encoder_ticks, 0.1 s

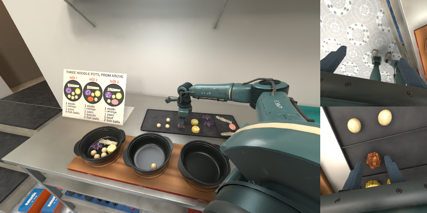R joints 79 72 -95 83 -92 73 -33, 450 -481 38, 1 0 -100, 70 -71 1, 46. L joints 105 47 -95 87 -80 97 -139, 508 259 242, 0 0 -100, 0 -100 0, 110. Torso joints 380. Base. Head -38 35. Camera 99 -54 526, 65 -51 -57, -62 -79 0
2944,2870,963,2996,1002,2876,1670,46,3241,2577,971,3043,1137,3147,468,110,380,0,0,2048,1615,2445

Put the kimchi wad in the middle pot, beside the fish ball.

2921,2860,957,2982,1000,2848,1668,46,3241,2577,971,3043,1137,3147,468,110,380,0,0,2048,1615,2445
